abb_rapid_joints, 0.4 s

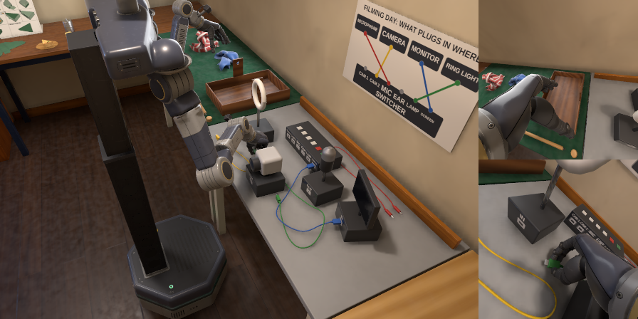R joints 65 33 -117 95 7 -48 48, 424 -73 47, -2 10 -100, 97 26 1, 13, tips 13 32 124, 27 58 125, 9 62 125, -10 41 58, -21 41 53. L joints 34 31 0 124 21 -112 25, 440 331 361, 24 -34 -91, -82 -57 0, 96, tips 15 12 123, 21 -106 124, 4 -106 125, -13 -107 122, -28 -104 102. Torso joints 732. Base. Camera -93 -1088 1011, 30 68 -67, 91 -41 -1
T_ROB_R: MoveAbsJ [65.0,33.0,-116.6,95.0,6.6,-48.1,47.8], vmax, fine, tool0;
T_ROB_R: g_MoveTo 13.2;
T_ROB_R: Set_thumb [13.1,31.6,123.9];
T_ROB_R: Set_index [26.9,57.7,125.0];
T_ROB_R: Set_middle [9.1,61.9,125.0];
T_ROB_R: Set_ring [-9.6,40.9,57.8];
T_ROB_R: Set_little [-21.4,40.6,52.7];
T_ROB_L: MoveAbsJ [34.0,30.6,-0.2,123.5,20.8,-112.4,24.8], vmax, fine, tool0;
T_ROB_L: g_MoveTo 96.0;
T_ROB_L: Set_thumb [15.0,12.0,123.1];
T_ROB_L: Set_index [21.1,-105.7,124.2];
T_ROB_L: Set_middle [4.0,-106.2,125.3];
T_ROB_L: Set_ring [-12.5,-106.9,121.5];
T_ROB_L: Set_little [-28.1,-104.4,102.2];
Set_torso [731.7];
Set_base [0.0,0.0,0.0];

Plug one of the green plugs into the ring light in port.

T_ROB_R: MoveAbsJ [51.3,22.0,-100.0,102.9,-3.4,-73.4,54.9], vmax, fine, tool0;
T_ROB_R: g_MoveTo 0.3;
T_ROB_R: Set_thumb [21.1,70.6,103.9];
T_ROB_R: Set_index [19.6,38.7,115.5];
T_ROB_R: Set_middle [4.9,42.7,115.0];
T_ROB_R: Set_ring [-10.6,41.9,56.7];
T_ROB_R: Set_little [-21.3,41.4,51.4];
Set_base [0.1,-0.1,0.0];
